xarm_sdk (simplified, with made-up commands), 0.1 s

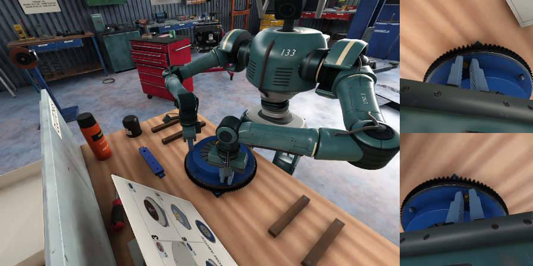R 439 -114 91, 0 0 -100, -62 -79 0, 12. L 462 97 88, 1 0 -100, 43 -90 0, 15. Base. Camera 778 347 593, -52 -61 -60, -74 68 -5
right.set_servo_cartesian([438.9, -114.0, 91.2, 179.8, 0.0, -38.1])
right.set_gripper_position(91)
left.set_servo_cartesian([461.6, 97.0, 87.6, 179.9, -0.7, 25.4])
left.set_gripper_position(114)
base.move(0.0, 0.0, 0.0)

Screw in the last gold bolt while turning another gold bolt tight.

right.set_servo_cartesian([437.3, -115.4, 91.2, 179.9, 0.0, -56.5])
right.set_gripper_position(0)
left.set_servo_cartesian([460.1, 98.6, 87.4, 179.9, -0.6, 43.0])
left.set_gripper_position(191)
base.move(0.1, 0.0, 0.0)
